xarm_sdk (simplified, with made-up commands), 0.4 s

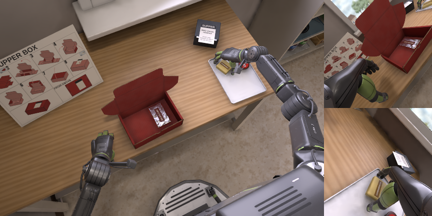R 618 -402 801, 0 0 -100, 92 38 0, 87, tips 15 -4 124, 24 98 126, 6 98 125, -10 40 66, -21 39 60. L 432 240 918, 6 -1 -100, -95 31 -6, 73, tips 15 -3 124, 21 -90 125, 4 -91 125, -12 -91 122, -27 -91 109. Base. Camera 148 166 1885, 34 -17 -92, -42 -91 1
right.set_servo_cartesian([617.9, -401.6, 801.4, -179.8, 0.1, 112.4])
right.set_gripper_position(773)
right.move_thumb(14.9, -4.4, 124.4)
right.move_index(23.6, 97.9, 125.7)
right.move_middle(6.1, 97.9, 125.4)
right.move_ring(-9.8, 40.1, 66.1)
right.move_little(-21.3, 38.6, 59.7)
left.set_servo_cartesian([432.5, 240.1, 918.1, -176.5, 0.6, -108.0])
left.set_gripper_position(644)
left.move_thumb(15.2, -2.9, 124.5)
left.move_index(21.0, -90.3, 125.2)
left.move_middle(4.4, -90.8, 124.9)
left.move_ring(-12.4, -91.4, 122.0)
left.move_little(-27.4, -91.1, 108.5)
base.move(0.0, 0.0, 0.0)

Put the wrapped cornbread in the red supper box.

right.set_gripper_position(678)
right.move_thumb(15.0, 2.0, 124.5)
right.move_index(23.6, 92.7, 125.7)
right.move_middle(6.1, 90.7, 125.4)
right.move_ring(-9.8, 40.2, 65.9)
right.move_little(-20.6, 38.7, 59.1)
left.set_servo_cartesian([432.4, 240.2, 918.0, -176.5, 0.7, -107.9])
left.set_gripper_position(640)
left.move_thumb(14.9, -2.8, 123.8)
left.move_index(21.0, -89.8, 125.1)
left.move_middle(4.4, -91.0, 125.0)
left.move_ring(-12.3, -91.6, 122.0)
left.move_little(-28.2, -92.2, 107.9)
base.move(0.0, 0.1, 0.0)
